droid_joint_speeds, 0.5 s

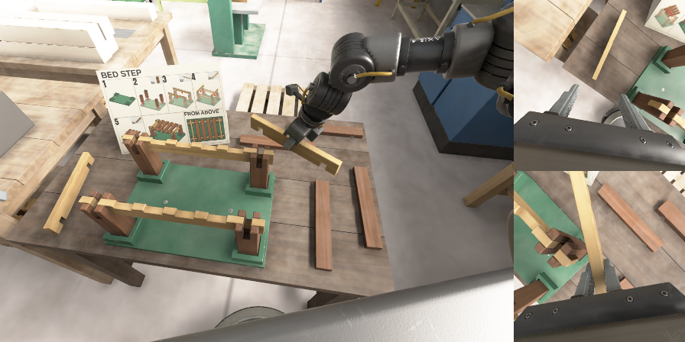R joints 99 35 -112 104 -54 -6 -62, 577 -193 201, 26 23 -94, 65 -76 0, 18. L joints 115 78 -115 110 -72 -7 -55, 478 534 256, 34 3 -94, 8 -100 0, 72. Torso joints 791. Base. Head -10 53. Camera 123 -13 699, 59 -10 -80, -17 -98 0

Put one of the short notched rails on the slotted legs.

[0.20, -0.20, 0.04, 0.37, -0.33, -0.17, 1.27, 1.00, 0.00, 0.00, 0.00, 0.00, -0.01, 0.00, 0.00, 0.35, -0.003, 0.000, 0.000, 0.000, 0.00, 0.00]
